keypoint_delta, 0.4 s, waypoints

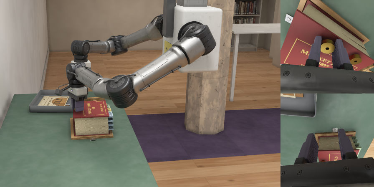R -296 546 1947, 0 100 0, 95 0 30, 42. L -274 597 1678, 0 100 0, -58 0 82, 25. Base. Camera 1519, 1 30 95, 100 -2 0

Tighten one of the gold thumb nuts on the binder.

R500500500 L499501500532500481469500516 B500500500
